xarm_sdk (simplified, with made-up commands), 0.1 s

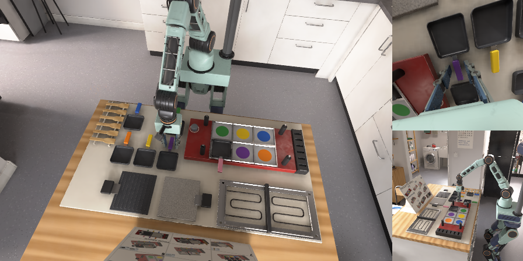R 526 -71 33, 0 0 -100, 2 -100 0, 40. Base. Camera 1036 79 892, -57 -5 -82, -13 99 4
arm.set_servo_cartesian([525.7, -70.5, 33.4, 179.8, -0.2, 1.4])
arm.set_gripper_position(244)
base.move(0.0, 0.0, 0.0)

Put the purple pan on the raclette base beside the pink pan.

arm.set_servo_cartesian([525.6, -70.6, 33.7, 179.8, -0.2, 1.4])
arm.set_gripper_position(54)
base.move(-0.1, -0.2, 0.0)
